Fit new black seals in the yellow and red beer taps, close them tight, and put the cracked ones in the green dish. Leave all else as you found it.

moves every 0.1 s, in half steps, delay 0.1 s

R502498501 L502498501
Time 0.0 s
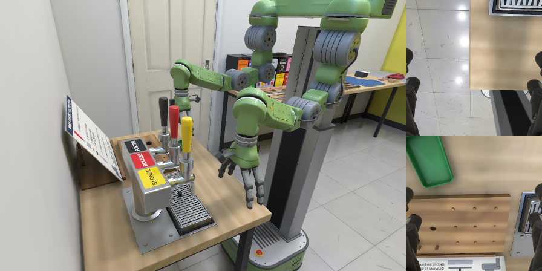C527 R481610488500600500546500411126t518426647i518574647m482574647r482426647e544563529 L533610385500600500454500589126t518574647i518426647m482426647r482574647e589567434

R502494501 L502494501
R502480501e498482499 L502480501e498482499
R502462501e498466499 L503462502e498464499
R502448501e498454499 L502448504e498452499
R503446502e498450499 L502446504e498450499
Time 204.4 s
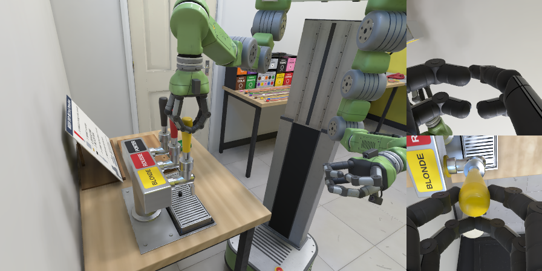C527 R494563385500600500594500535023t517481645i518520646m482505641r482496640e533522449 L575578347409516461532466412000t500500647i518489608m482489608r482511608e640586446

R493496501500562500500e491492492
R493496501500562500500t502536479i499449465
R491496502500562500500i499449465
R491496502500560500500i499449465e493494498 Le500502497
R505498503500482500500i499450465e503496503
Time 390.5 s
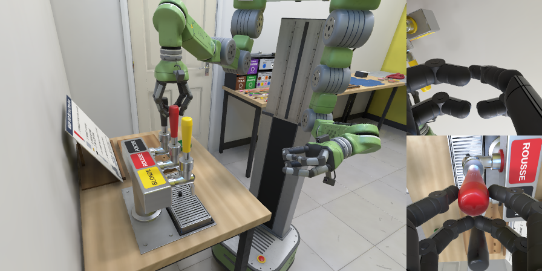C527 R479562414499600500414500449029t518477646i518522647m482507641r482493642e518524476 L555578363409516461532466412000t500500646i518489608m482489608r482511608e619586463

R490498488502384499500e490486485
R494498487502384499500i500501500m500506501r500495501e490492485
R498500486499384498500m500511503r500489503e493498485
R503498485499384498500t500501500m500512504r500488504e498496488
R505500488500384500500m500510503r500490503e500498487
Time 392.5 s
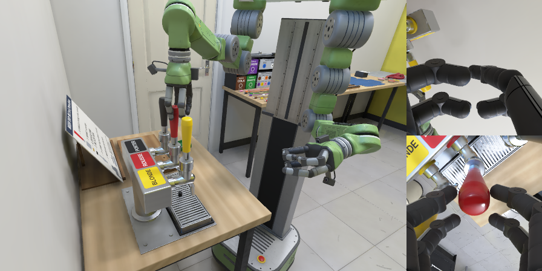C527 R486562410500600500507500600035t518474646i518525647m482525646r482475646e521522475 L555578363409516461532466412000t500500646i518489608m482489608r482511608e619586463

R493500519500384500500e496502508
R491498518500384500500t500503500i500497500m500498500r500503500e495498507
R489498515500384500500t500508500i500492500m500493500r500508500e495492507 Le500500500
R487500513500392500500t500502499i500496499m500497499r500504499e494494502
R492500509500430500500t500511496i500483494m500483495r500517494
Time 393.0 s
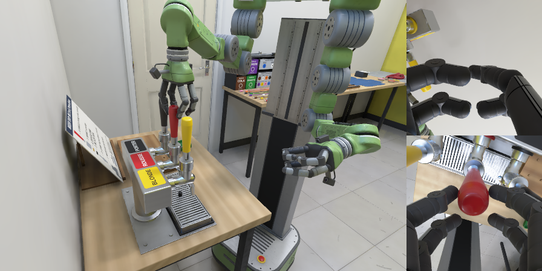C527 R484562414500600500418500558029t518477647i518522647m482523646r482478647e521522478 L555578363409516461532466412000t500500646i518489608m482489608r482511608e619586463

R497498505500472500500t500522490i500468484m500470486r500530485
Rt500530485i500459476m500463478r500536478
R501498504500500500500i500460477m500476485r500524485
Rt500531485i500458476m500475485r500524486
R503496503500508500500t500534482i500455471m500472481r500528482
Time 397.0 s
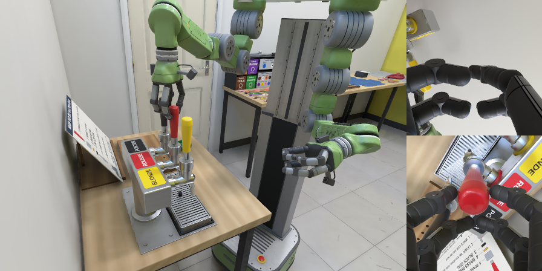C527 R477563411500600501468501405034t519475646i518525646m482510642r482492641e517521475 L555578363409516461532466412000t500500646i518489608m482489608r482511608e619586463

R501498486500384500500i500500501m500512504r500487505e496494485
R505498488500384500500m500511504r500488504e498494486
R508498488500384500500i500501500m500507502r500493502e501498489
R512500490500384500500r500496501e502500490
R515498490499384498500m500502500r500497501e505500493
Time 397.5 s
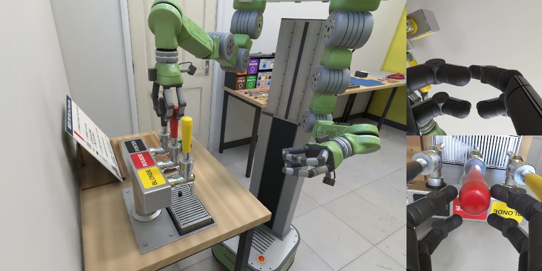C527 R478563407500600501565501424034t519475647i518525647m482524646r482477646e516520471 L555579363409516461532466412000t500500646i518489608m482489608r482511608e619587463

R516498494499384498500e506500495
R517498499500386500500m500501500e509502498
R518498503500386500500e508504501
R519498505500384500500e511504504
R518500509500384500500e509506505
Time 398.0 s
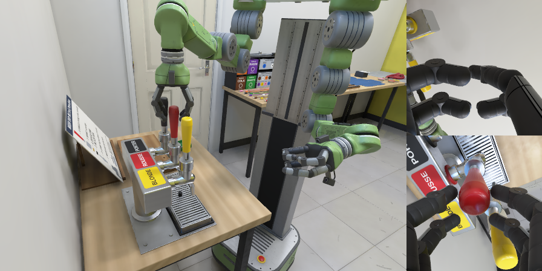C527 R482563406500600500599500516035t519475647i518526646m482525646r482475647e518520471 L555579363409516461532466412000t500500646i518489608m482489608r482511608e619587463

R516498513500384500500e509506508
R513498515500384500500e508504509
R510498518500384500500e506504510
R507500520502384499500e503504510
R504500520502384499500e502504512
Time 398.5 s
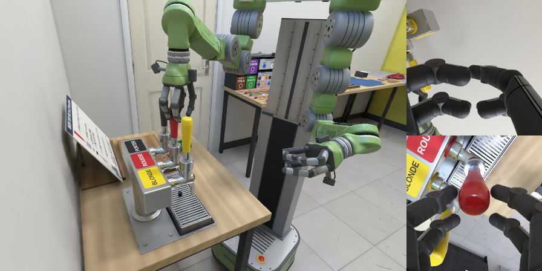C527 R485563409500600500536500593035t519475647i518526646m482525646r482475647e521522474 L555578363409516461532466412000t500500646i518489608m482489608r482511608e619586463

R501498520500384500500e501502510
R497498521500384500500e499502511
R494498521500384500500e496502508
R491498518500386500500t500503500i500498500m500498500r500503500e496496508 Le500502497
R489500515500386500500t500508500i500492500m500492500r500509500e494494505
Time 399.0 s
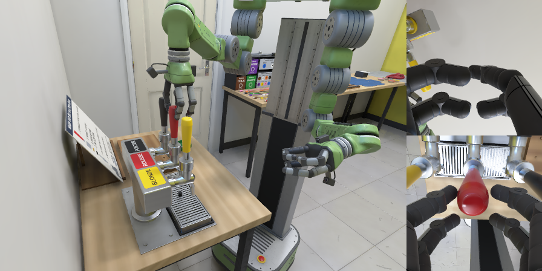C527 R484563413499600500431500573034t519476647i518525646m482525646r482475647e521522478 L555579363409516461532466412000t500500646i518489608m482489608r482511608e619586463

R486498512500392500500t500503500i500498500m500498500r500502499e493490504
R491498508500430500500t500509497i500487496m500486496r500514495 Le500502497
R497500505500472500500t500523489i500468485m500469485r500531484
Rt500532483i500457475m500460475r500540475
R501498504500500500500t499527487i500463480m500476486r500524486
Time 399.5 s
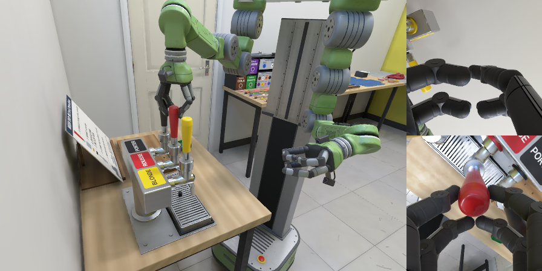C527 R483563414500600500404500529024t519480646i518520646m482506640r482495640e521521478 L555579363409516461532466412000t500500646i518489608m482489608r482511608e619586463

R501496504500508500500t499525488i500465482m500482490r500518490
R507496502500544500500t499519492i500474488m500490495r500510496
R513496500500582500500i500473488m500489495r500511495
R513496497500606500500t500523489i500468484m500484491r500516491
R512498493498610501500t500527486i500463480m500479487r500521487
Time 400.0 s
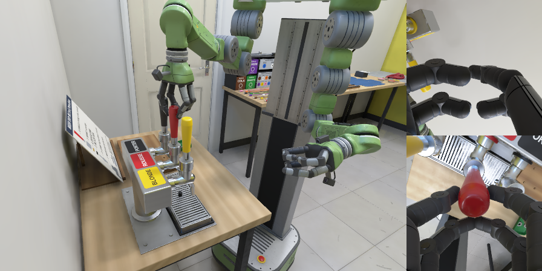C527 R484563413500600501422499562024t518480646i518520646m482506641r482495640e521523478 L555579363409516461532466412000t500500646i518489608m482489608r482511608e619586463

R511498491498612501500t500530484i500459476m500475484r500524484e498508486
R508496491498612501500t500533481i500456471m500472480r500528480e497498487
R504496489500610500500t500534480i500454469m500470478r500529478e496494485
R503496487498610501500e494496484
R498496488498610501500e493496485
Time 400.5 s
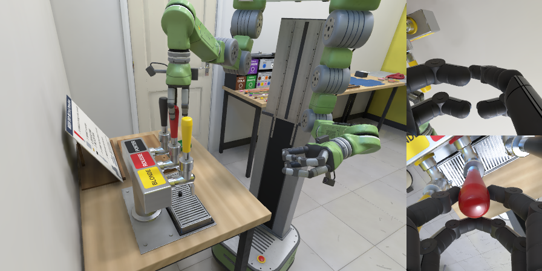C527 R485563410500600501508499600023t518481645i518520645m482506640r482496640e521525474 L555579363409516461532466412000t500500646i518489608m482489608r482511608e619586463

R497496490498606501500e493496485
R495496491500590500500e493494488
R495496494500574500500e494494492
R495496497498564501500e494496492
R495496497498562501500t501531483i499456472m500473481r500526482
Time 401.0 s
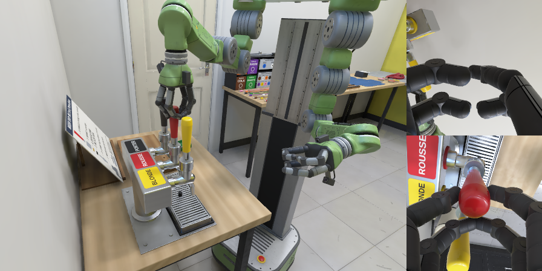C527 R484563407500600501578499563023t518481645i518520645m482506640r482496640e519524471 L555578364409516461532466412000t500500646i518489608m482489608r482511608e619587463

R493494498498562501500t501525487i499463479m500480487r500519488
R493496498498560501500t500520492i499471487m500487494r500512494e491498492
R492496499500560500500t500514494i499478491m500494497r500505498
R493496501500562500500t500516493i499475489m500491495r500508496e491496492
R490496501498562501500t500521491i499470486m500486492r500514492e493496495
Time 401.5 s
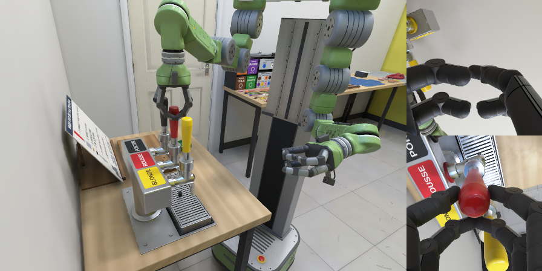C527 R482563406500600500599500513025t518480646i518521646m482507641r482495641e518524470 L555578364409516461532466412000t500500646i518489608m482489608r482511608e619586463

R491496502498558501500t500525489i499465482m500481489r500518489e493498495
R494496502500544500500t500528485i499461477m500477485r500522485e493498495
R501498502500496500500t501531483i499457473m500473482r500526482
Ri499457473
Ri499457473
